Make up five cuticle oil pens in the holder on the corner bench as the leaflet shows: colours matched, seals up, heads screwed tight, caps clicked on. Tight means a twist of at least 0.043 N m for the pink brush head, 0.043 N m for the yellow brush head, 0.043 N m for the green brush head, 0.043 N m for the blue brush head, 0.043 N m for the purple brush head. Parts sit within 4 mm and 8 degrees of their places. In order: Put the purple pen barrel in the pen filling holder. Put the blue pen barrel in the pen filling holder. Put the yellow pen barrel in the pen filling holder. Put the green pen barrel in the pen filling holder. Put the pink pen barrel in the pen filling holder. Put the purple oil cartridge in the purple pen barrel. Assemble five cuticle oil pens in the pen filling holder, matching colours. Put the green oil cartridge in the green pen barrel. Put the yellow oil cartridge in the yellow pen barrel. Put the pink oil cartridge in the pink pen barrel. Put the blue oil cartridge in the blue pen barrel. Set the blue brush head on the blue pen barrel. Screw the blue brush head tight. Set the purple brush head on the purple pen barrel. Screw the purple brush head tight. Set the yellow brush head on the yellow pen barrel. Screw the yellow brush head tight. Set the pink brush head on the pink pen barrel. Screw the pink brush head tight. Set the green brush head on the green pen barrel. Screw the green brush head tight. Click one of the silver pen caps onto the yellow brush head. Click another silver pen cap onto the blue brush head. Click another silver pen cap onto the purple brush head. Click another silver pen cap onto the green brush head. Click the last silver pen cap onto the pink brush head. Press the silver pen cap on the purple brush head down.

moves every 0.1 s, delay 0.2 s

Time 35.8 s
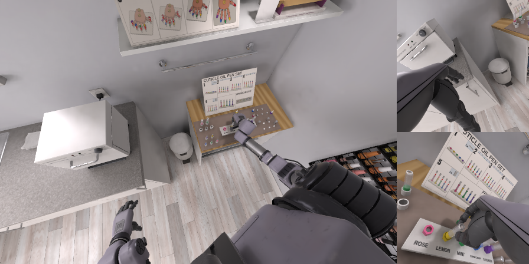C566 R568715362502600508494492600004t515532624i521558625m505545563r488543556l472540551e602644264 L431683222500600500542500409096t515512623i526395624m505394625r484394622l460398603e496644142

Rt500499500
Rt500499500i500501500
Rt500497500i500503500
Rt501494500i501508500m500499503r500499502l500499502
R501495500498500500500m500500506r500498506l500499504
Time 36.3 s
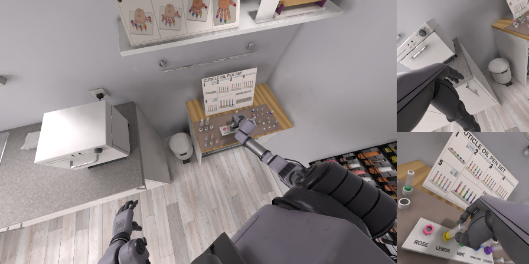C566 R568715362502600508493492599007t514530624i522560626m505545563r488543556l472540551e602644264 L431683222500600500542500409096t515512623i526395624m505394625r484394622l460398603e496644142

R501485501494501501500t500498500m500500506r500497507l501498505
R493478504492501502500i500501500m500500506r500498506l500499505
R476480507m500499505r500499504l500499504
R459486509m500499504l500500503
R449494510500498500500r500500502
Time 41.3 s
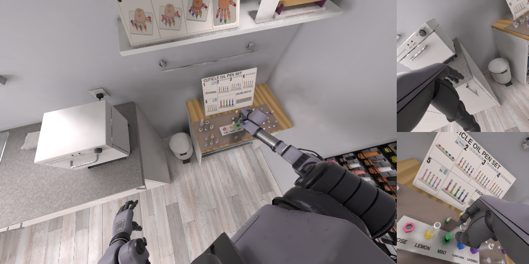C566 R580709367500600500490500600005t514531624i521557626m505545564r488542556l472539551e614634272 L432683222500600500542500409096t515512623i526395624m505394625r484394622l460398603e496644142

hold
hold
R499501500500502500500
R498502500500505500500
R498503501500505500500
R499504501
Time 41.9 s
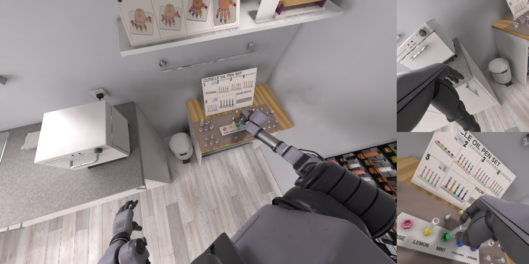C566 R581710367500600500491500600005t514531624i521557626m505545564r488542556l472539551e614635272 L431683222500600500542500409096t515512623i526395624m505394625r484394622l460398603e496644142

R500506500500501500500
R500506499
R500506500
R501505500
R501505500
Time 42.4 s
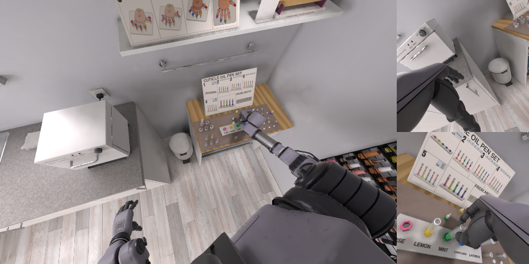C566 R580712367500600500496500600005t514531624i521557626m505545564r488542556l472539551e611637271 L431683222500600500542500409096t515512623i526395624m505394625r484394622l460398603e496644142

R501506499
R500506500
R500506500
R500505500
R500499499t502509498i499490496
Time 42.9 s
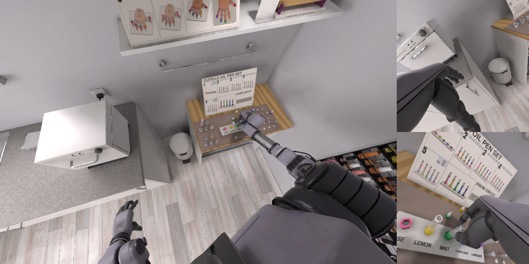C566 R581715367500600500496500600005t514531624i521557626m505545564r488542556l472539551e609638271 L431683222500600500542500409096t515512623i526395624m505394625r484394622l460398603e496644142

Rt503510498i499489496l500501500
R501500499t503511497m500500499r500501500
Ri499490496
R500500500
hold
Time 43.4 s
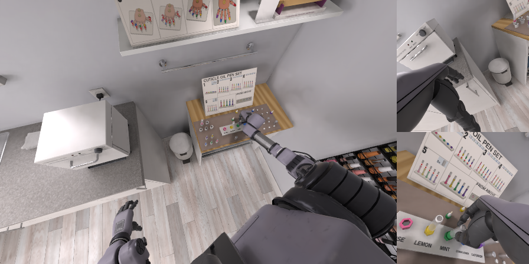C566 R581716367500600500496500600004t515531624i521557626m505545563r488543556l472540551e609638271 L431683222500600500542500409096t515512623i526395624m505394625r484394622l460398603e496644142

Rt501507498i499493497
R500500500500499500500t501502499i500498499
R500500500500498500500t500499500i500501500
hold
Rt500499500
Ri500501500
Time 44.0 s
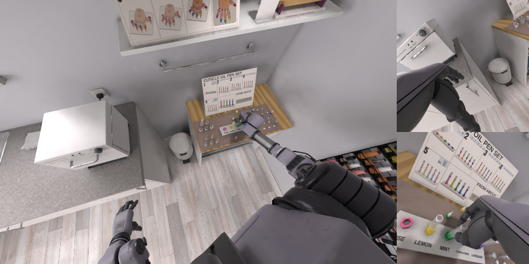C566 R581716367500600500495500600006t514530624i521558626m505545563r488543556l472540551e609638271 L431683222500600500542500409096t515512623i526395624m505394625r484394622l460398603e496644142

Rt500497500i500503500
Rt501493500i501509500m500499504r500498503l500499503
Rt501494500m500499506r500498506l501498505
R500493499t500498500m500500507r500497507l501498506
R500483499500502500500t500501500i500501500m500500506r500499505
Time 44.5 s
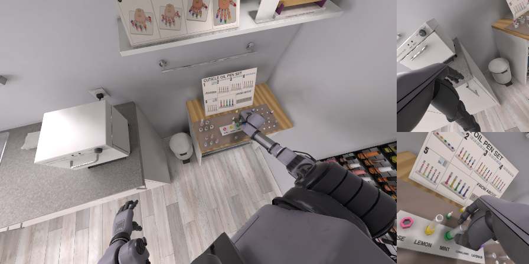C566 R581716367500600500495500600014t515525624i522564626m505544565r488542558l472540553e609638271 L431683222500600500542500409096t515512623i526395624m505394625r484394622l460398603e496644142

R490479501t500502500m500500505r500499504l500499503
R474480502500500500500
R458487502m500500502
R448494503500498500500
R445499503
